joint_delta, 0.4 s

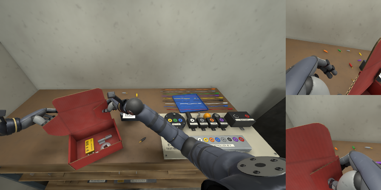R joints 31 17 -35 112 22 -66 76, 571 14 992, 18 74 -65, 98 -21 3, 1, tips 15 42 121, 22 58 124, 7 59 125, -10 43 56, -22 42 51. L joints 33 38 -14 83 89 -69 12, 594 223 984, -16 -77 -62, -98 21 -2, 43, tips 14 -18 124, 23 -76 125, 6 -77 126, -10 -40 67, -22 -39 59. Torso joints 707. Base. Head -22 40. Camera 126 -31 1429, 71 -29 -64, -38 -93 0

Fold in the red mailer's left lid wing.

R497499497490498502499499t500522490i498486494m498484491r500500500l501500500 L505489489510486507519503t502502500i500500500m500500500r500500499l500500500 B500500500
